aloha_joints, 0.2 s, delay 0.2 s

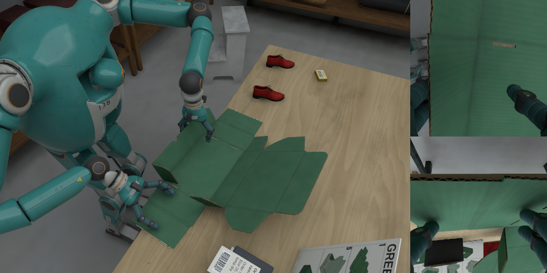R joints 22 64 -44 133 4 -64 -14, 429 -245 822, 75 7 -66, -3 100 8, 100, tips 0 -59 146, 12 58 146, -12 58 147. L joints 88 41 -82 103 -101 77 73, 435 54 849, 7 -2 -100, 99 -14 7, 70, tips 0 44 145, 12 -43 147, -12 -43 147. Torso joints 472. Base. Camera 721 -620 1674, -23 62 -75, 94 34 -1
[1.540, 0.721, -1.440, 1.794, -1.769, 1.335, 1.277, 0.56, 0.000, 0.044, 0.145, 0.012, -0.043, 0.147, -0.012, -0.043, 0.147, 0.375, 1.121, -0.763, 2.327, 0.065, -1.111, -0.238, 0.79, 0.000, -0.059, 0.146, 0.012, 0.058, 0.146, -0.012, 0.058, 0.147, 0.472, 0.000, 0.000, 0.000]

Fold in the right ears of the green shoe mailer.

[1.547, 0.710, -1.435, 1.755, -1.755, 1.337, 1.241, 0.57, 0.000, 0.048, 0.145, 0.012, -0.047, 0.147, -0.012, -0.045, 0.147, 0.352, 1.127, -0.754, 2.307, 0.094, -1.058, -0.205, 0.78, 0.000, -0.057, 0.147, 0.012, 0.058, 0.146, -0.012, 0.058, 0.146, 0.471, 0.000, 0.000, 0.000]
